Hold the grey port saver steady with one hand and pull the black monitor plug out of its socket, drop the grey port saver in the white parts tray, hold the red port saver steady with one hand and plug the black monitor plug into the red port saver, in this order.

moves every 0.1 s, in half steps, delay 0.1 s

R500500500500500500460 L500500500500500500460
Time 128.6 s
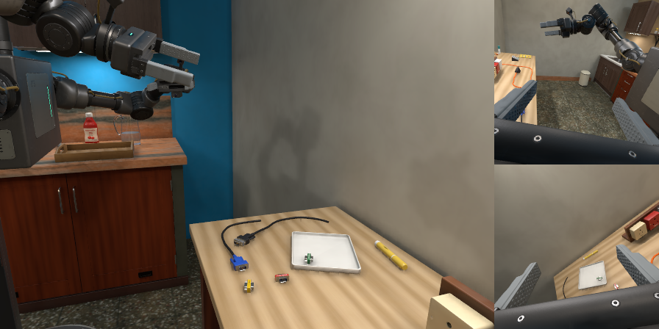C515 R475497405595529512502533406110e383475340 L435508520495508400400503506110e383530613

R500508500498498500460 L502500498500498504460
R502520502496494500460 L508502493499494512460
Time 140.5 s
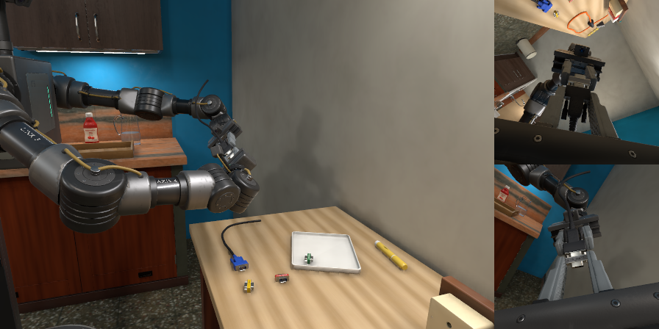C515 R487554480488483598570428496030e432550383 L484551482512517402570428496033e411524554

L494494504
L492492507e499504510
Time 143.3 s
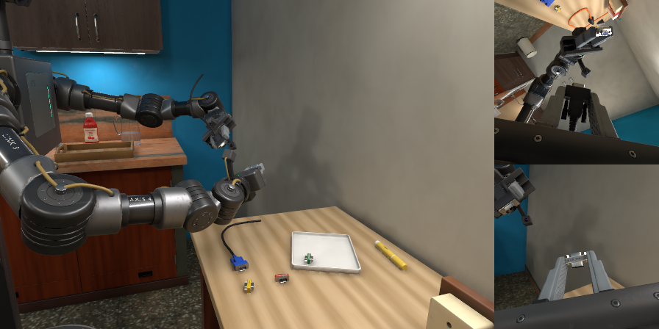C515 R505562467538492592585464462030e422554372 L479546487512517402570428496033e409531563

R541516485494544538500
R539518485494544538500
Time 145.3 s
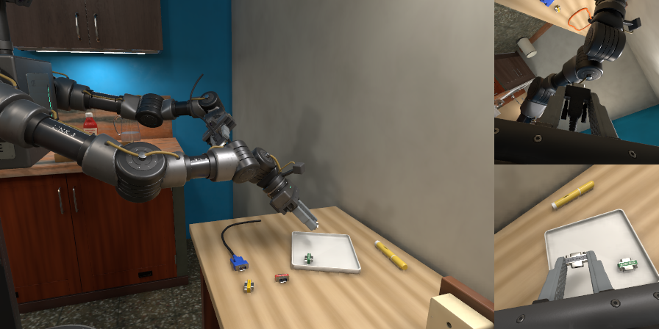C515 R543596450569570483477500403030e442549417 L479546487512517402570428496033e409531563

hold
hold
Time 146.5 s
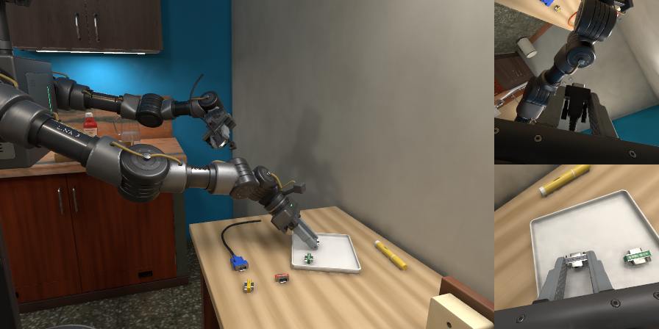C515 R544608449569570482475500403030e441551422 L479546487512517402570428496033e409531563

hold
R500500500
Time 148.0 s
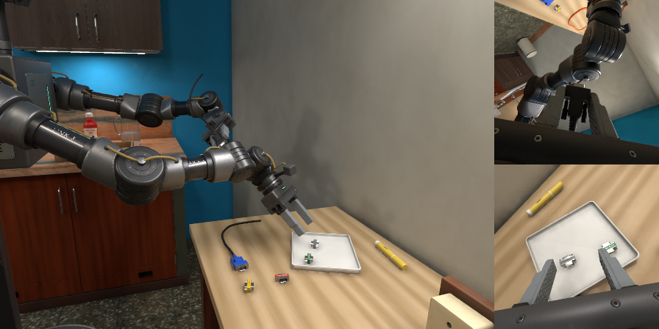C515 R537596445562571467450503414062e441552418 L479546487512517402570428496033e409531563

R475496450506558502500
R467494448506558504500
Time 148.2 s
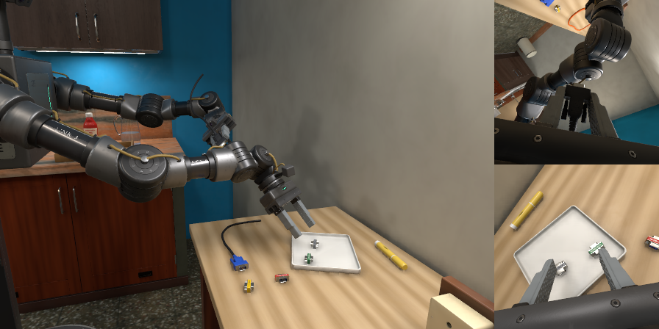C515 R535595440555572457434505425062e441551421 L479546487512516402570428496033e409531563

R459494449506558506500
R455492449508558507500
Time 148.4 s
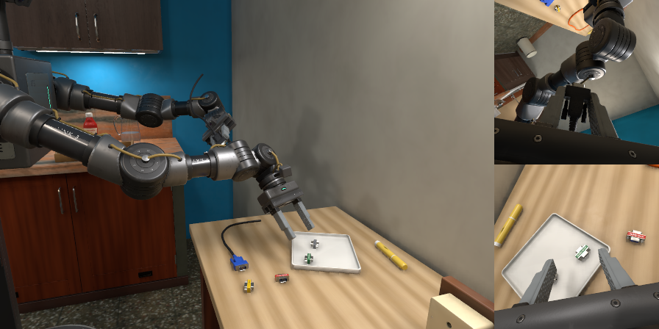C515 R532595435545574449421506439062e441551423 L479546487512517402570428496033e409531563

R447490447509558509500
R442492446509556511500
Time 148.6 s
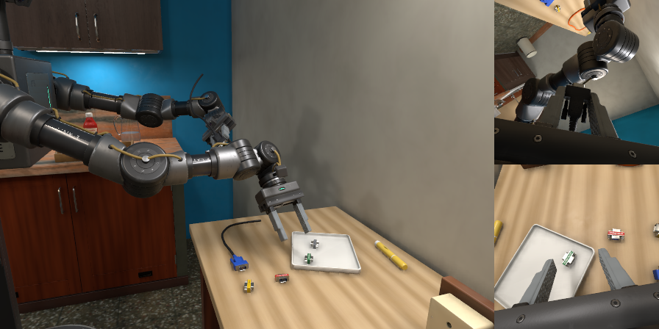C515 R527594431533576444411505455062e441551424 L479546487512517402570428496033e409531563

R444502443509550511500
R454516443507540512500
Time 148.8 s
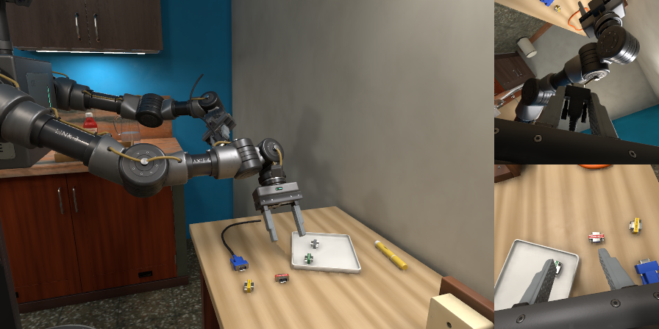C515 R522593426519579442404503472062e441551424 L479546487512517402570428496033e409531563

R473526452505526508500
R490528467
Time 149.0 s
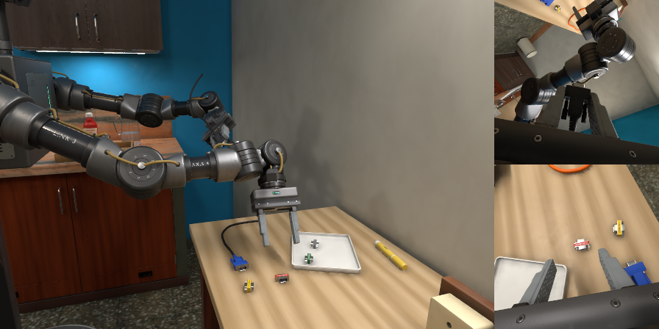C515 R517595420509581442401500484062e441552423 L479546487512517402570428496033e409531563

R499520484
hold
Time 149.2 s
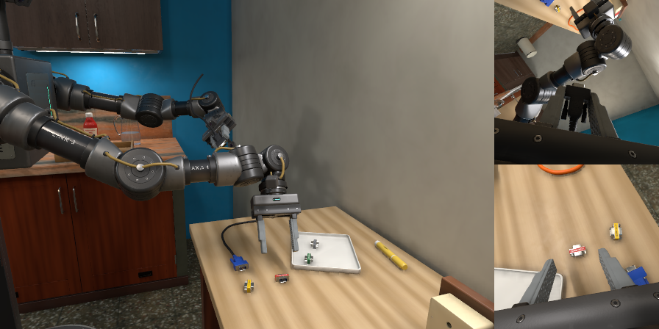C515 R517598417507582443401500487062e441552422 L479546487512517402570428496033e409531563

hold
hold
R501510492500498500484
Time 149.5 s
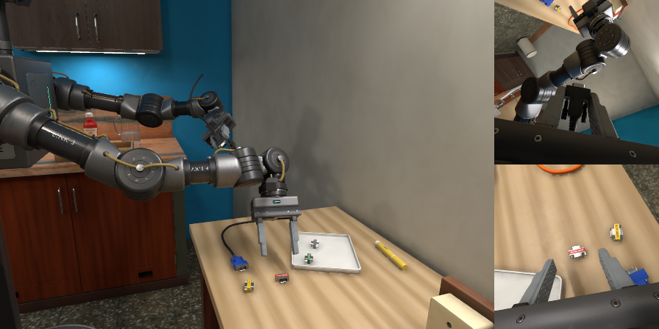C515 R517599417507581442401499487062e440553422 L479546487512517402570428496033e409531563

R505522480498496498500
R506538466498496498500
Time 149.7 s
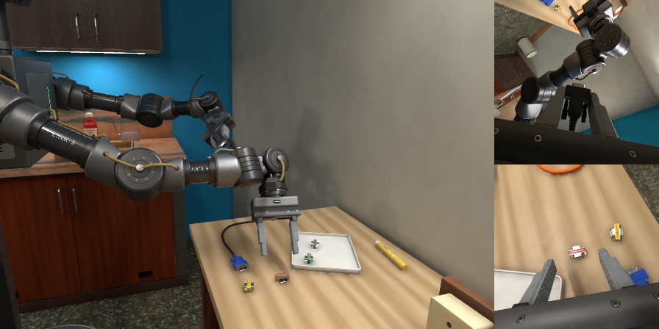C515 R517599417508581442401500486060e440553421 L479546487512517402570428496033e409531563

R507544459498494498500
R504542468
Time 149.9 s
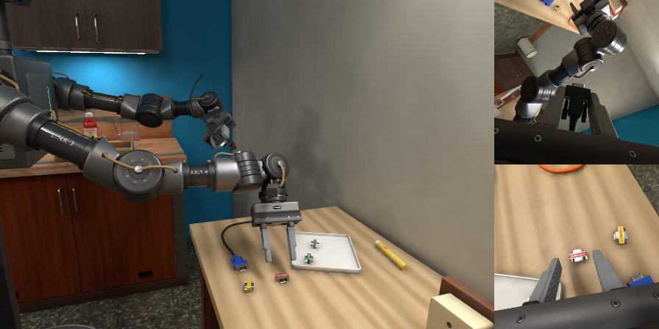C515 R517602414509581442401500485046e440554420 L479546487512517402570428496033e409531563

R503532482
R502522496
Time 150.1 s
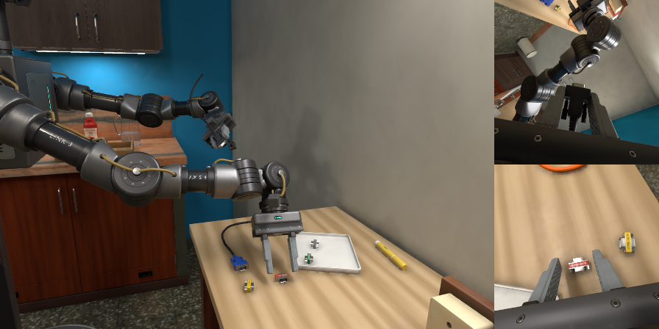C515 R518607410510581442401500483046e439554418 L479546487512517402570428496033e409531563

R500514500
hold
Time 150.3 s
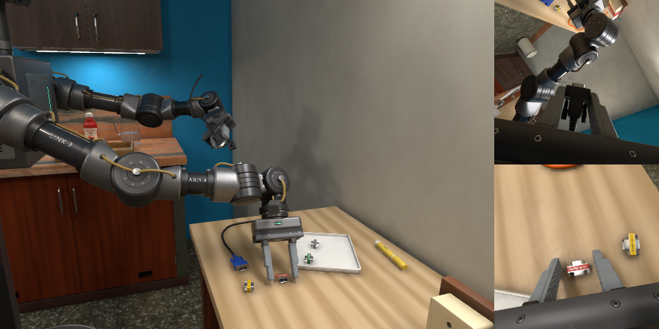C515 R518609409510581442401500483046e439554419 L479546487512517402570428496033e409531563

hold
hold
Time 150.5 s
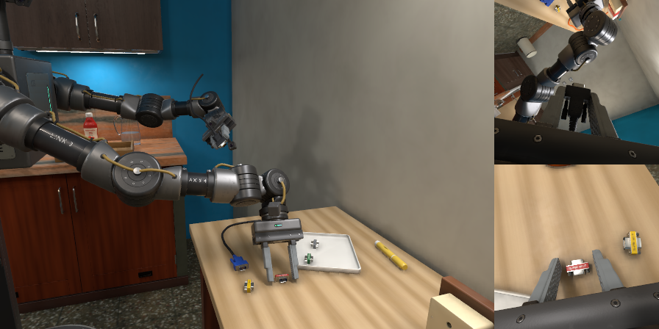C515 R518610410510581442401500483046e439554419 L479546487512517402570428496033e409531563

R500502498500502500500
R500502498500504500500
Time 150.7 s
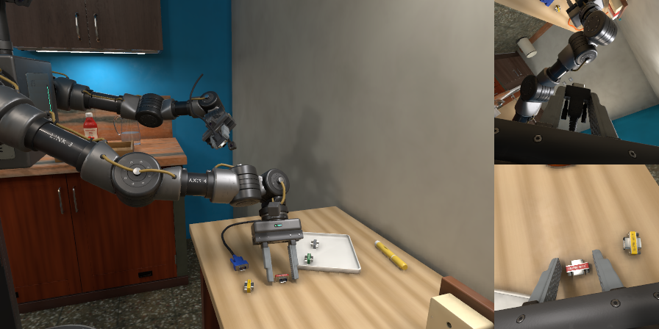C515 R518610410510581442401500483046e439554419 L479546487512517402570428496033e409531563

L500500500
hold
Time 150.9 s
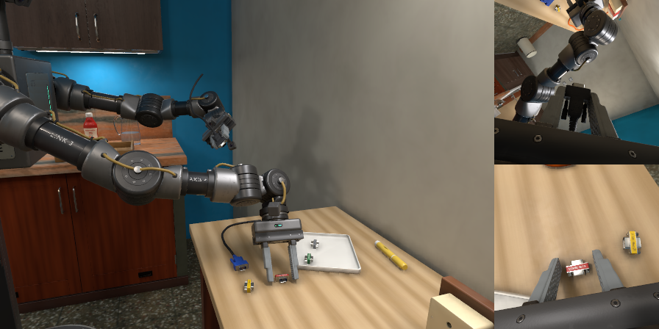C515 R518610409509581441401500485045e440554419 L479546487512516402570428496033e409531563

R500504500
hold
hold
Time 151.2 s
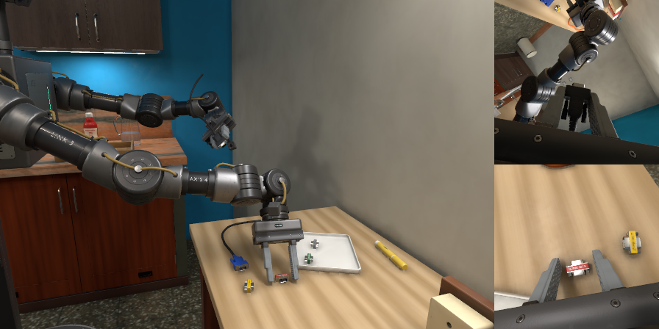C515 R518610409509581441401500485046e440553420 L479546487512517402570428496033e409531563

R500504500500500500460
R500504500500500500460
R500504500502500500460
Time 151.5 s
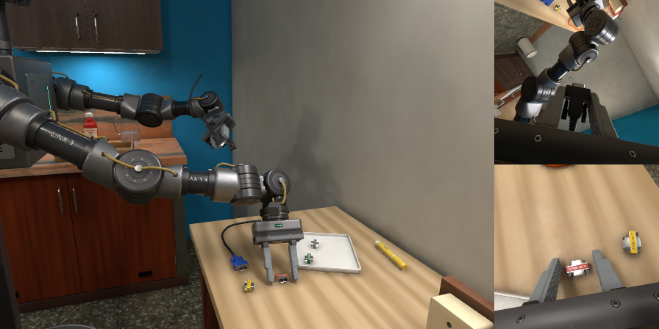C515 R518610409509580441401500485046e440553420 L479546487512517402570428496033e409531563

R500504500502500500460
R502504498500500500469
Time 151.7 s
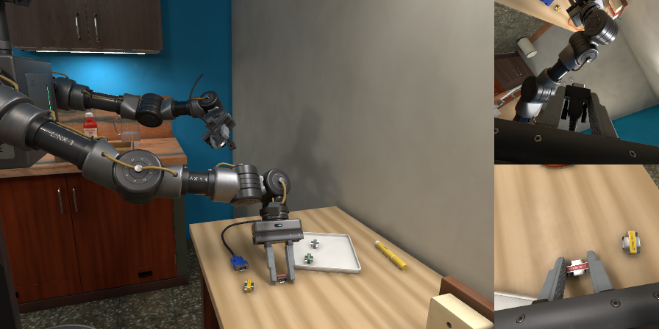C515 R518610409509581442401500485030e440553420 L479546487512517402570428496033e409531563

R500504498500500500500
hold
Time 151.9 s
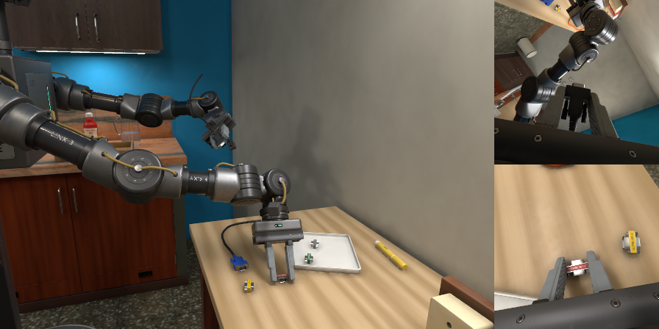C515 R518610409509581441401500485030e440553420 L479546487512517402570428496033e409531563

hold
R500504500
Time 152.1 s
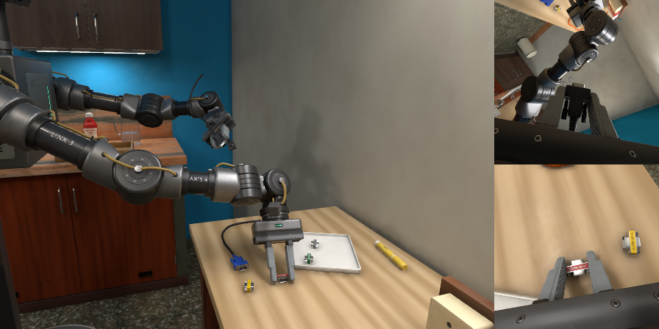C515 R518610409509581442401500485030e440553420 L479546487512517402570428496033e409531563

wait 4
R500484500
R500462502
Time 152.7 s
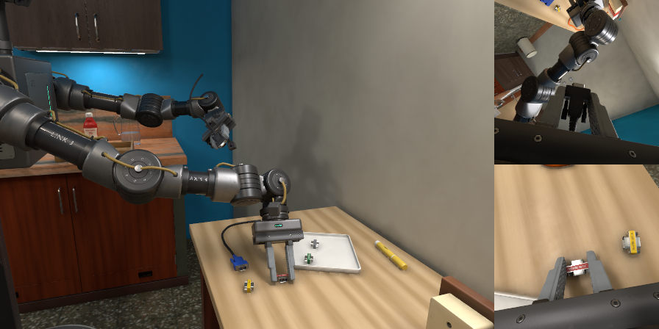C515 R518610409509581442401500485030e440553420 L479546487512517402570428496033e409531563

R503428510500500494500
R504410526501500490500
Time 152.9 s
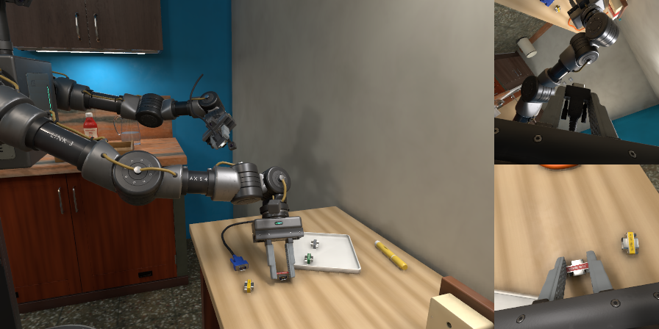C515 R518607410509581442401500485030e440554419 L479546487512517402570428496033e409531563

R509404554505500480500
R513412579510500471500
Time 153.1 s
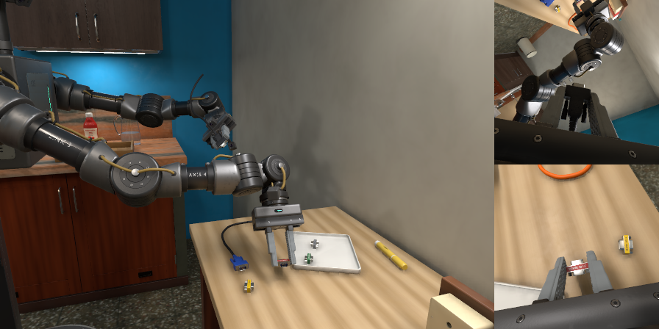C515 R519599412512581442401503485030e440554417 L479546487512517402570428496033e409531563

R508424600516498463500
R499430606524494460500
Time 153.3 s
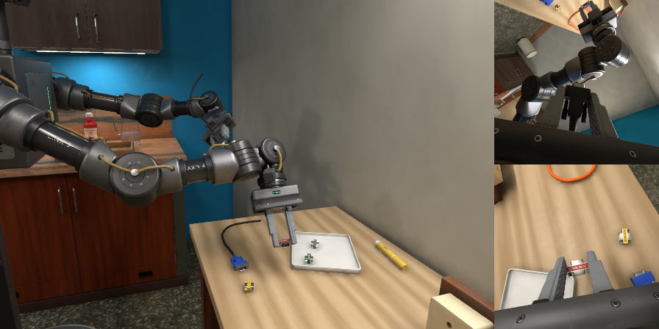C515 R520590418519581444402513485030e440554418 L479546487512517402570428496033e409531563

R483436607530488462500
R472440600536484464500
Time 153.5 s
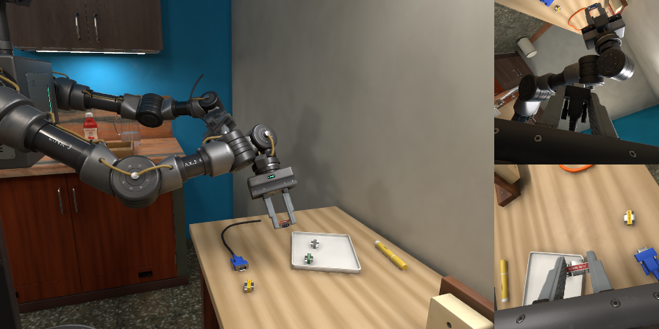C515 R520584429531581450405527485030e438557419 L479546487512516402570428496033e409531563

R462448595540480467500e460562507
R455456587544480471500e453566513
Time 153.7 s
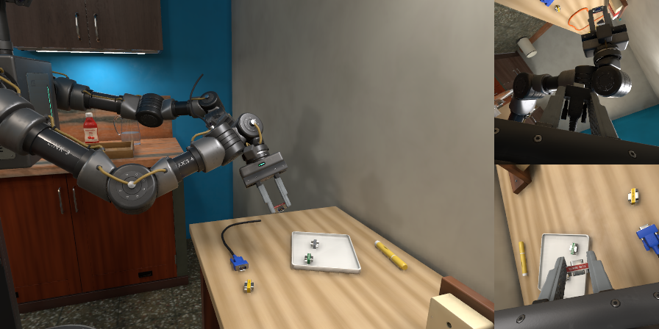C515 R518578438543581461410540483030e435562420 L479546487512517402570428496033e409531563

R449462579547480477500
R445464574549480479500
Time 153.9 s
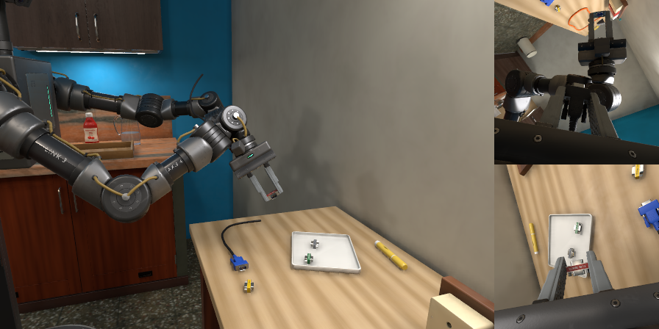C515 R514573447553581475415551484030e431568421 L479546487512517402570428496033e409531563

R440466568549480481500
R436466564549480483500
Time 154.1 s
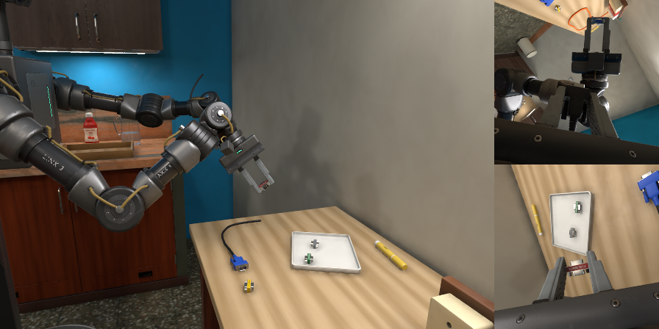C515 R509569454560579492420559487030e426574425 L479546487512517402570428496033e409531563

R434466564549482485500
R430464567547482487500
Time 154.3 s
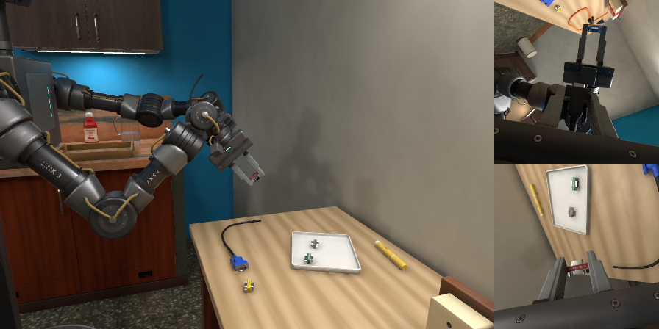C515 R504566460565575509425566492030e419581433 L479546487512517402570428496033e409531563

R435462572537486490500
R443462574524492494500
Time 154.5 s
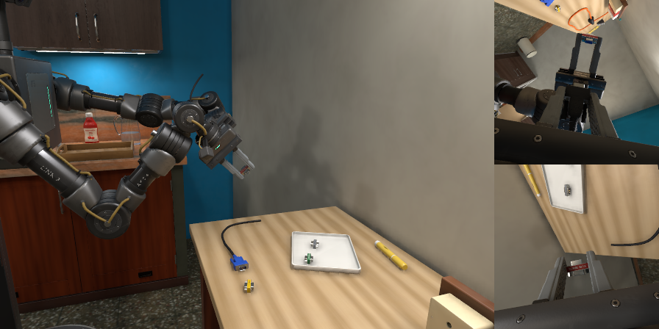C515 R497563466568569525429570499030e411584446 L479546487512517402570428496033e409531563

R462468561
R477478542504498500500
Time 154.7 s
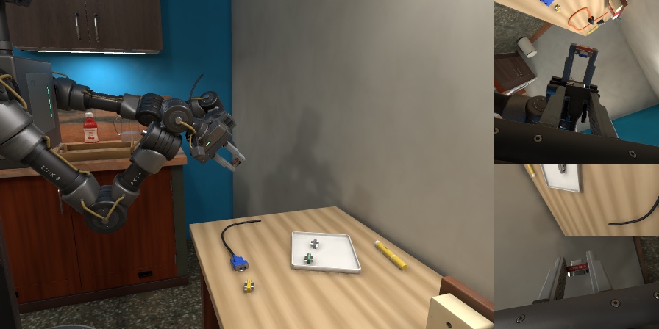C515 R491559474569565533431572503030e406585453 L479546487512516402570428496033e409531563

R489490521
R495496510
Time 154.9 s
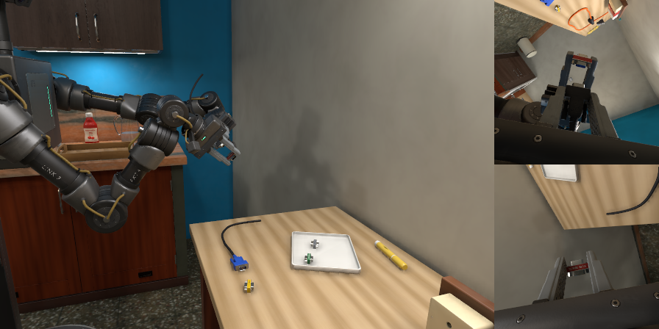C515 R489557478569564534431572504030e407584453 L479546487512517402570428496033e409531563

hold
hold
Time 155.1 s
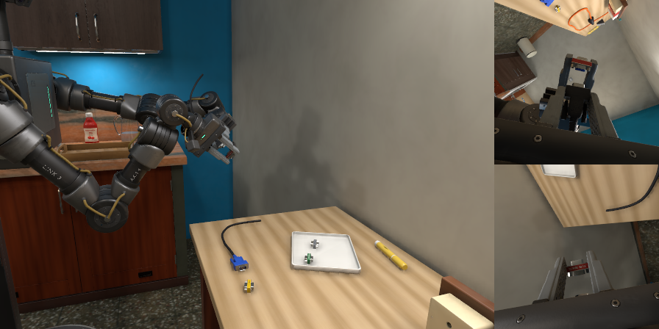C515 R488556479569564534431572504030e407584453 L479546487512517402570428496033e409531563

hold
L504506494
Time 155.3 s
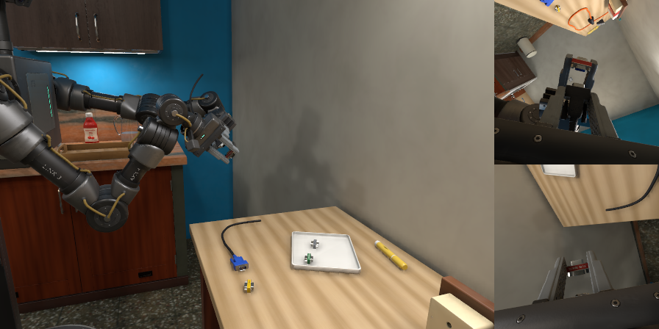C515 R488556479569564534431572504030e407584453 L479546487512517402570428496033e409531563

L507510492
L509514487
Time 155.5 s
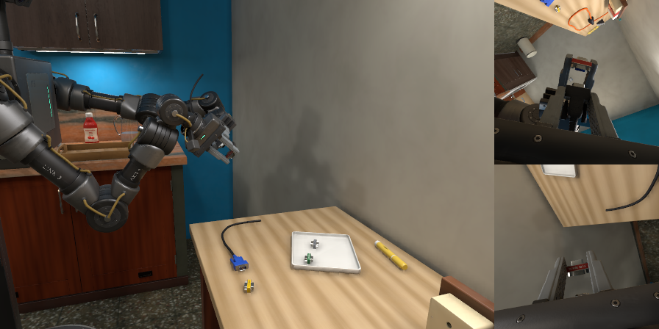C515 R488556479568564534431572504030e407584453 L479547486512517402570428496033e409531563

L511514489
L511510489
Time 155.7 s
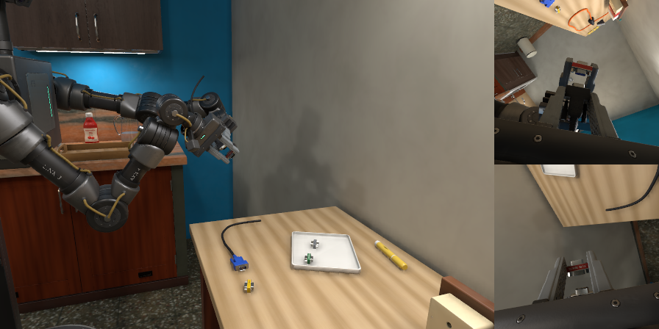C515 R488556479569564534431572504030e407584453 L480548485512516402570428496033e410529561

L508506493
L504504498
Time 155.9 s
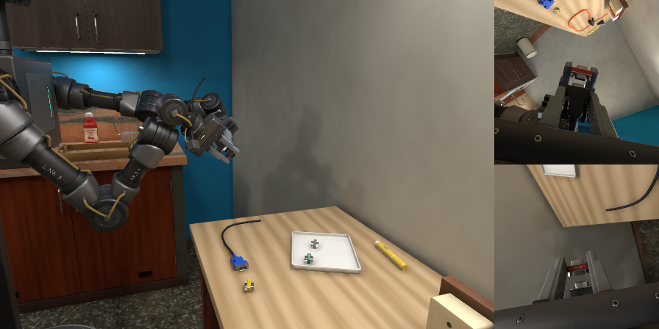C515 R488556479569564534431572504030e407584453 L481549484512516402570428496033e411527558

hold
hold
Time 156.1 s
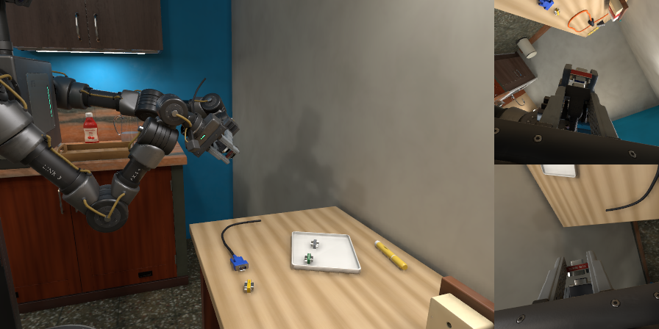C515 R488556479569564534431572504030e407584453 L482550484512516402570428496033e411526557

hold
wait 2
L500500498
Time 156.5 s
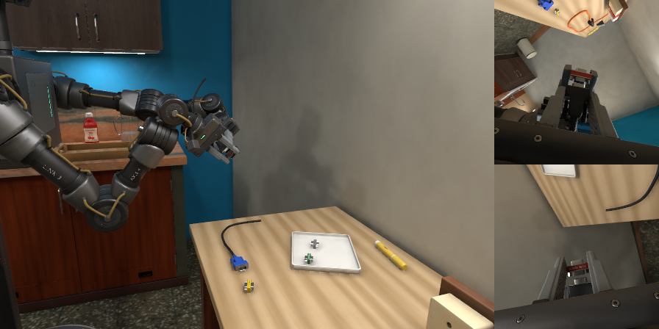C515 R488556479568564534431572504030e407584453 L482550484512517402570428496033e411526557

L498500498
hold
hold
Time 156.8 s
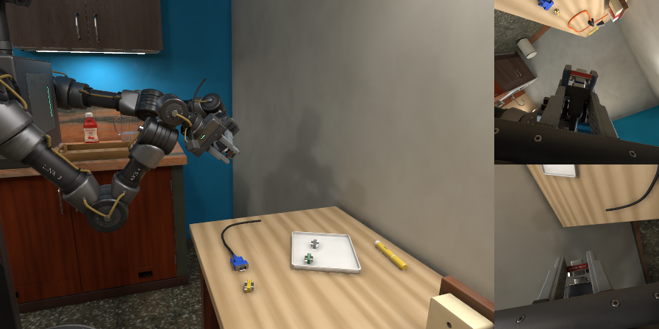C515 R488556479568564534431572504030e407584453 L482550484512517402570428496033e411526557

hold
L504500500
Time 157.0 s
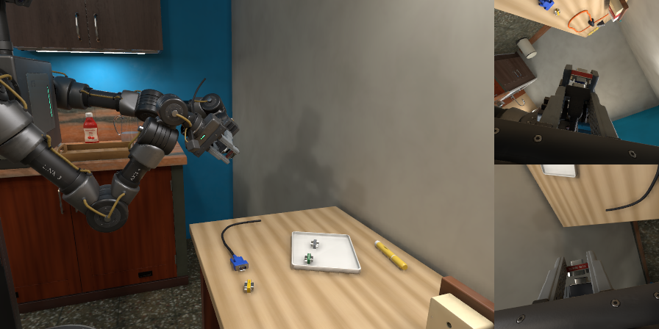C515 R488556479568564534431572504030e407584453 L482550484512517402570428496033e411527557

L506502500
L506502498500500498500
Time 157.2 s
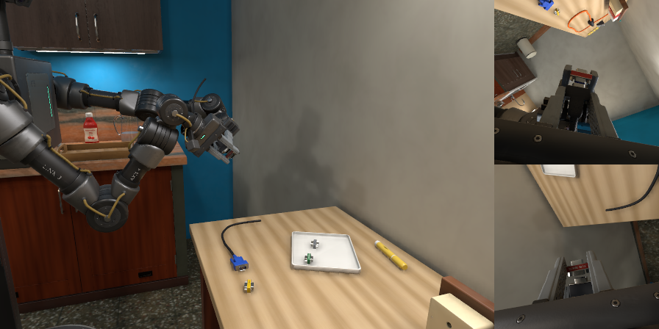C515 R488556479569564534431572504030e407584453 L482550484512516402570428496033e411526557

L504504496
L504504496
